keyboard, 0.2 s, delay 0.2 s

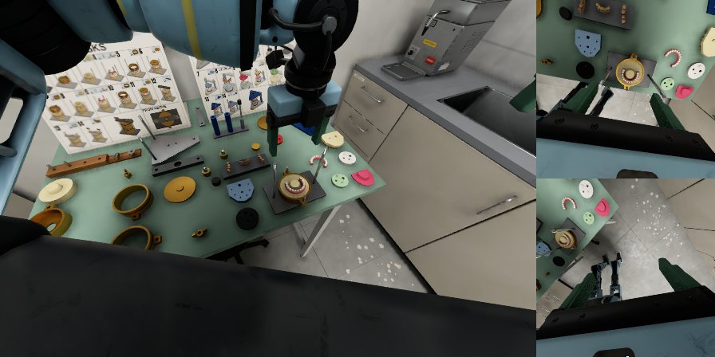R 347 107 179, 0 100 0, 99 0 -14, 110. L 57 264 284, -1 100 2, 94 0 35, 91. Base. Head 8 54. Camera 1340, 0 81 59, 100 0 0

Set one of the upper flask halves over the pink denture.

L> a46 f5 s4 e4 z15
